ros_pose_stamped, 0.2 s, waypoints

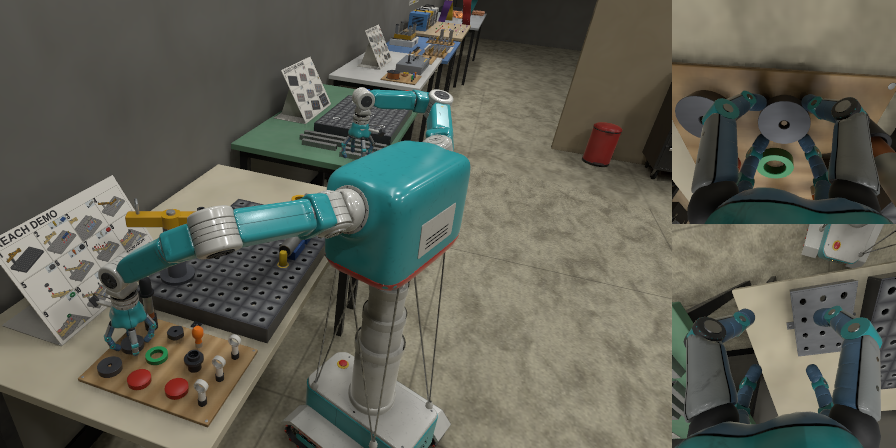R 395 -315 180, 0 1 -100, 54 84 1, 80, tips 0 -47 123, 47 0 123, 0 47 123, -47 0 123. L 311 689 -24, 1 1 -100, 94 -35 1, 54, tips 0 33 124, 33 0 124, 0 -34 123, -33 0 123. Base. Camera -593 1094 868, 52 -69 -50, -77 -63 7
right_pose: {position: {x: 0.3950, y: -0.3150, z: 0.1800}, orientation: {x: 0.282, y: 0.959, z: 0.003, w: 0.001}}
right_gripper: {position: 0.0804}
right_thumb: {thumb_x: 0.0000, thumb_y: -0.0467, thumb_z: 0.1233}
right_index: {index_x: 0.0469, index_y: 0.0000, index_z: 0.1227}
right_middle: {middle_x: 0.0000, middle_y: 0.0471, middle_z: 0.1229}
right_ring: {ring_x: -0.0472, ring_y: 0.0000, ring_z: 0.1230}
left_pose: {position: {x: 0.3112, y: 0.6892, z: -0.0239}, orientation: {x: -0.821, y: -0.570, z: -0.006, w: 0.000}}
left_gripper: {position: 0.0536}
left_thumb: {thumb_x: 0.0000, thumb_y: 0.0333, thumb_z: 0.1235}
left_index: {index_x: 0.0330, index_y: 0.0000, index_z: 0.1237}
left_middle: {middle_x: 0.0000, middle_y: -0.0337, middle_z: 0.1234}
left_ring: {ring_x: -0.0327, ring_y: 0.0000, ring_z: 0.1234}
base: {forward: 0.0000, left: 0.0000, turn_left: 0.000}

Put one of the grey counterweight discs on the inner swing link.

right_pose: {position: {x: 0.3951, y: -0.3151, z: 0.1799}, orientation: {x: 0.282, y: 0.959, z: 0.003, w: 0.001}}
right_gripper: {position: 0.0803}
right_index: {index_x: 0.0474, index_y: 0.0000, index_z: 0.1226}
right_middle: {middle_x: 0.0000, middle_y: 0.0470, middle_z: 0.1228}
right_ring: {ring_x: -0.0473, ring_y: 0.0000, ring_z: 0.1229}
left_pose: {position: {x: 0.3111, y: 0.6892, z: -0.0239}, orientation: {x: -0.821, y: -0.570, z: -0.006, w: 0.001}}
left_gripper: {position: 0.0361}
left_thumb: {thumb_x: 0.0000, thumb_y: 0.0288, thumb_z: 0.1228}
left_index: {index_x: 0.0274, index_y: 0.0000, index_z: 0.1236}
left_middle: {middle_x: 0.0000, middle_y: -0.0281, middle_z: 0.1225}
left_ring: {ring_x: -0.0269, ring_y: 0.0000, ring_z: 0.1228}
